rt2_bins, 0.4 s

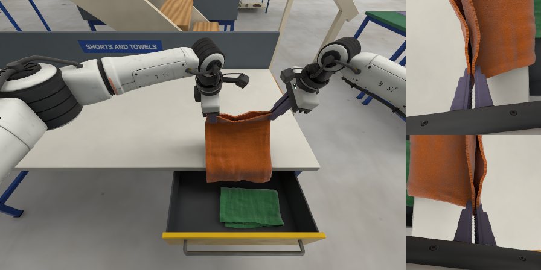R 589 -250 950, 27 19 -94, 96 0 28, 5. L 578 -36 944, 27 -10 -96, -96 0 -27, 6. Base. Head 0 49. Camera 148 0 1353, 65 0 -76, 0 -100 0

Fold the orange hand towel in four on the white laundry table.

0 143 128 114 128 116 127 247 142 128 114 128 118 128 255 128 128 128 128 128
